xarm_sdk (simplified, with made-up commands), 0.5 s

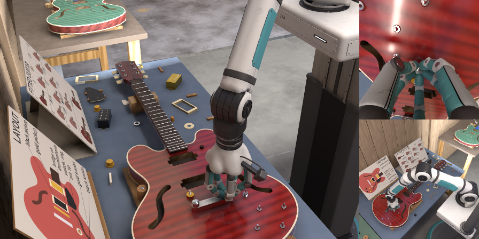R 544 332 94, 0 0 -100, 79 -61 0, 12, tips 0 -14 146, 13 -4 146, 9 11 145, -8 12 146, -13 -4 146. Base. Camera 898 970 802, -29 -77 -56, -93 37 -3
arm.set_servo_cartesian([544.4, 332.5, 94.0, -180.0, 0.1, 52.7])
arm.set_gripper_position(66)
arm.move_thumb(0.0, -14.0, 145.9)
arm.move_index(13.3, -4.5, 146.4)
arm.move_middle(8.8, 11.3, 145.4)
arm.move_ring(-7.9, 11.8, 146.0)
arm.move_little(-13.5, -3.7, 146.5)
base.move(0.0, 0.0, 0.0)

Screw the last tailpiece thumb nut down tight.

arm.set_servo_cartesian([544.1, 332.6, 95.8, -180.0, 0.1, -9.0])
arm.set_gripper_position(2)
arm.move_thumb(0.0, -1.1, 138.2)
arm.move_index(-5.0, 4.0, 134.2)
arm.move_middle(-4.3, -0.4, 135.3)
arm.move_ring(0.2, -5.7, 134.0)
arm.move_little(6.9, -3.1, 134.4)
